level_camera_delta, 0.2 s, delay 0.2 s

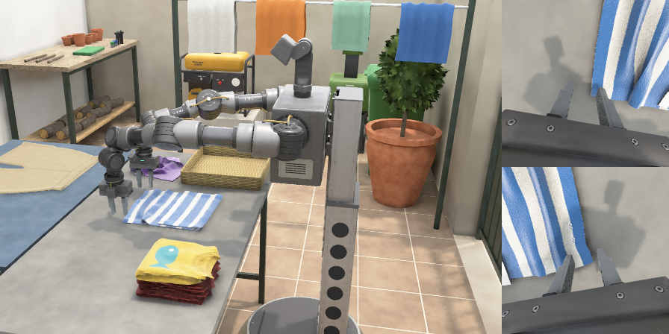R -420 883 2011, 0 99 -14, -99 3 17, 36. L -469 883 1767, 4 100 6, 98 -3 -18, 36. Base. Camera 923, 1 37 93, 100 -1 0

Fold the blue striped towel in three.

R501501501500500500500 L501502500500500500500 B499500500
